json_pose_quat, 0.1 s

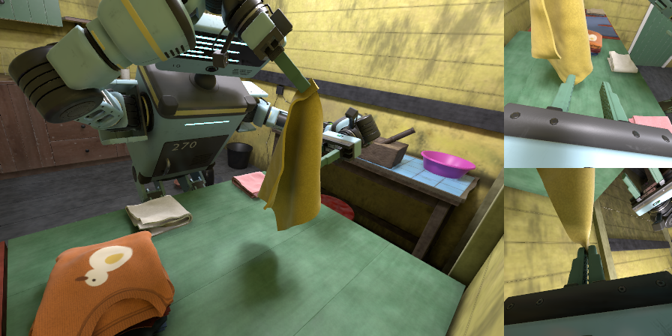R 603 -74 1172, 57 52 -64, -67 74 1, 4. L 563 82 982, -11 -93 -34, -98 15 -9, 40. Base. Camera 888 -439 1203, -66 63 -41, 65 75 12
{"right": {"position": [0.603, -0.074, 1.172], "rotation": [0.395, -0.323, 0.846, 0.157], "gripper": 0.004}, "left": {"position": [0.563, 0.082, 0.982], "rotation": [0.410, 0.514, -0.637, 0.403], "gripper": 0.040}, "base": [0.000, 0.000, 0.000]}

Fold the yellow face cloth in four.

{"right": {"rotation": [0.395, -0.324, 0.845, 0.157]}}
